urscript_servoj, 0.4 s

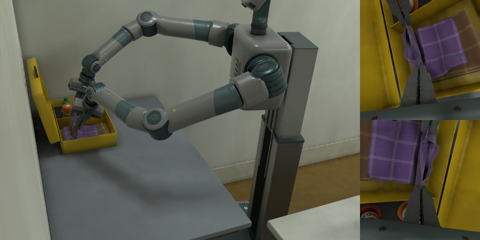R joints 96 26 -126 66 -82 40 -63, 843 -231 110, 39 10 -92, 88 24 40, 3. L joints 64 3 -63 61 -129 64 142, 810 -107 106, 40 -37 -84, -92 -11 -39, 3. Torso joints 763. Base. Camera 572 1495 1045, -12 -86 -49, -99 12 4
servoj([1.6678, 0.4454, -2.1946, 1.1539, -1.4375, 0.7008, -1.1024]) # right
rq_move(250) # right
servoj([1.1198, 0.0437, -1.1076, 1.0567, -2.2549, 1.1145, 2.4776]) # left
rq_move(250) # left
set_torso([0.763])
set_base([0.000, 0.000, 0.0000])

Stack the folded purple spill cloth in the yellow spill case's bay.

servoj([1.6421, 0.5299, -2.1875, 1.3218, -1.6529, 0.6545, -0.9117]) # right
rq_move(248) # right
servoj([1.0526, 0.0691, -1.1511, 1.1913, -2.3511, 1.1261, 2.5919]) # left
rq_move(249) # left
set_base([0.000, 0.000, 0.0001])
